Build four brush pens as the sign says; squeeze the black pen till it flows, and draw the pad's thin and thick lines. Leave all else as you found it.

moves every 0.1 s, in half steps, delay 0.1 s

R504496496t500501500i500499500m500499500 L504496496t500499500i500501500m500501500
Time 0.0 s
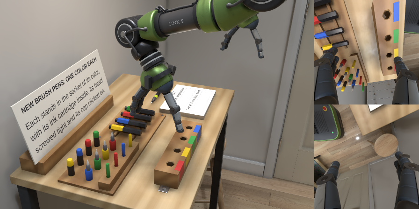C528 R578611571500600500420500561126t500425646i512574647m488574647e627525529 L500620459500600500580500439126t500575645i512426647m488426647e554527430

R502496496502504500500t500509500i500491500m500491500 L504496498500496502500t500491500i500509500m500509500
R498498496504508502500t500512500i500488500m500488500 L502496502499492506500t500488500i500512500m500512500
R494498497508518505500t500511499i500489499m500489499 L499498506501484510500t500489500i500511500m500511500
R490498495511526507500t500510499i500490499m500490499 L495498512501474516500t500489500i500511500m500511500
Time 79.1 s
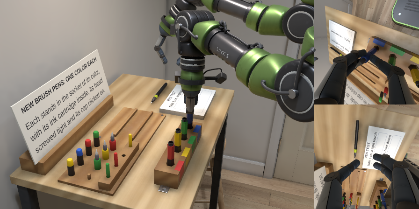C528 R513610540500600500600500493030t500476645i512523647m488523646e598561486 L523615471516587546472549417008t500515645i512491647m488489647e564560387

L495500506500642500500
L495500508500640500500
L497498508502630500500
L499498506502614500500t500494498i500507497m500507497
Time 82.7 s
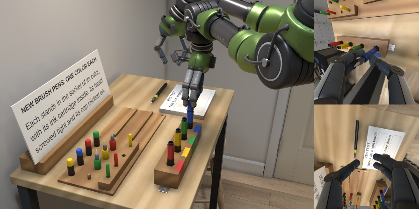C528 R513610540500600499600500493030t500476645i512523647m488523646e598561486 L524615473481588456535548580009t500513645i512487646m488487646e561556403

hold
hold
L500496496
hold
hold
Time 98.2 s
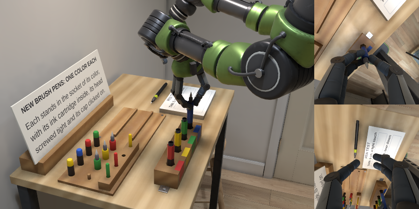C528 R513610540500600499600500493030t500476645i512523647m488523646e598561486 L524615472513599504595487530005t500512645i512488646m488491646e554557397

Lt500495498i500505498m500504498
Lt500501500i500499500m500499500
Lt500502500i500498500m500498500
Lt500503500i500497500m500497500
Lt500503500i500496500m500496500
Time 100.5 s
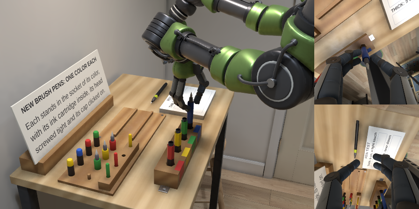C528 R512610540500600499600500493030t500476645i512523647m488523646e598561486 L524615473510599509572487568024t500521645i512480647m488480647e560560389

L502498498502382500500
L502498498502380500500t500497500i500504500m500504500
L500498498502390502500t500496500i500505500m500505500
L502498498502404502500i500505500m500505500
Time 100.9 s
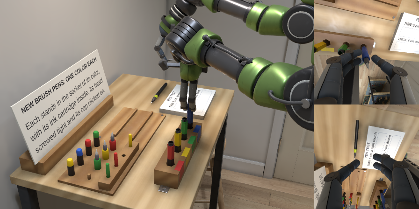C528 R513610540500600499600500493030t500476645i512523647m488523646e598561486 L523615472502599513509487599019t500518645i512483647m488482647e570562377

L502498500502426502500t500496500i500505500m500505500
L502500500502448500500t500496500i500505500m500505500
L500500500502470500500t500496500i500505500m500505500
Lt500498501i500505500m500501500
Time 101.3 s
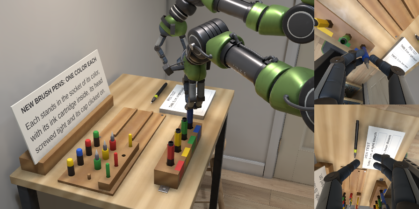C528 R513610540500600499600500493030t500476645i512523647m488523646e598561486 L523615473497599514472486595010t500515645i512488647m488487647e573562373

L502500498t500499500i500501500m500502500
Lt500492496i500506497m500507497
Lt500484492i500511494m500513494
Lt500486493i500511495m500512495
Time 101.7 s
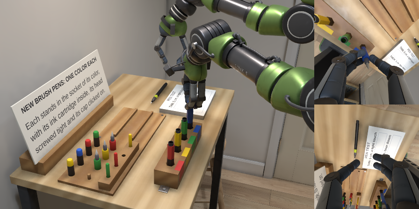C528 R512610540500600499600500493030t500476645i512523647m488523646e598561486 L523615473496599513471486595006t500513645i512490646m488488646e573562373

Lt500487494m500512495
Lt500487494
L500498498500508502500t500486494i500511496m500513495
L500500498500522502500
L502500498500534500500t500485493i500511495
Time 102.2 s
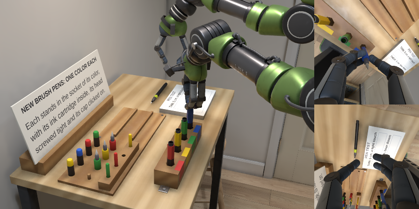C528 R513610540500600499600500493030t500476645i512523647m488523646e598561486 L523615473496599513473486595006t500512644i512490646m488488646e573562373

L502500498500540500500
L502498498500542500500i500512495m500514494
L502498500502542500500t500484493
L502498500502542500500
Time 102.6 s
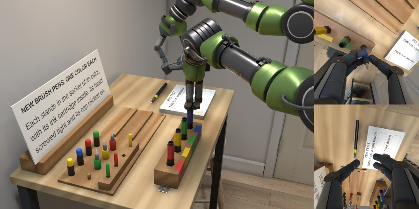C528 R513610540500600499600500493030t500476645i512523647m488523646e598561486 L523615472499599513494487599005t500512644i512491646m488489646e572562375

L500498498502542500500t500483492m500514494
L500498498500542500500i500513494
L502498498500542500500t500482491i500514494m500515494
L502498500500536500500
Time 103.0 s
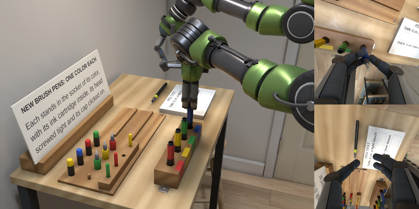C528 R513610540500600499600500493030t500476645i512523647m488523646e598561486 L523615473503599513524487596005t500512644i512491646m488489646e569562379

L502498498502526500500
L500498498502518500500
L502498498500516500500
L502498498500514500500
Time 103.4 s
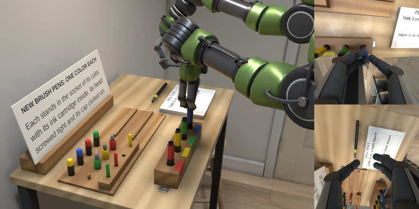C528 R512610540500600499600500493030t500476645i512523647m488523646e598561486 L524615473505599513539486591005t500512644i512491646m488490646e567561381

L502498498500514500500
L500498498502514500500
L500498498502514498500
L502498498502514498500
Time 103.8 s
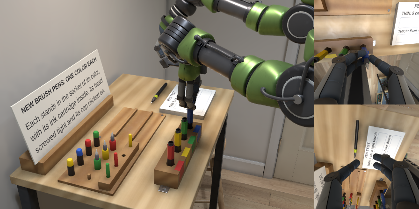C528 R513610540500600499600500493030t500476645i512523647m488523646e598561486 L524615473506599512547487587005t500512644i512490646m488490646e566561383

L502498498500514500500
L502498500500514500500
L502498498500500500500
hold
